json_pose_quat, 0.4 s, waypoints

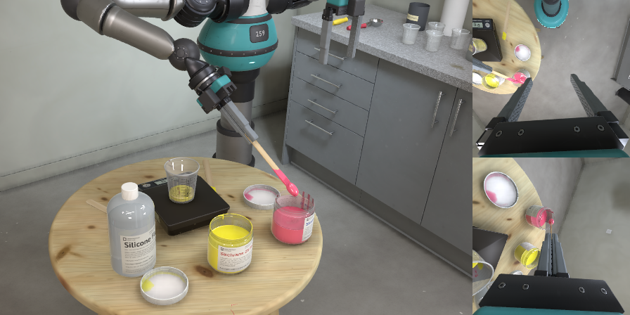R 399 -276 206, 71 29 -64, 59 24 77, 1. L 400 -36 349, 0 0 -100, 0 100 0, 80. Camera 1187 -949 744, -68 55 -50, 60 80 5
{"right": {"position": [0.399, -0.276, 0.206], "rotation": [0.237, 0.507, 0.750, 0.353], "gripper": 0.001}, "left": {"position": [0.400, -0.036, 0.349], "rotation": [0.000, -0.001, 1.000, 0.000], "gripper": 0.080}}

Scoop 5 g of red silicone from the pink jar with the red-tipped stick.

{"right": {"position": [0.400, -0.277, 0.206], "rotation": [0.237, 0.509, 0.750, 0.350], "gripper": 0.000}}
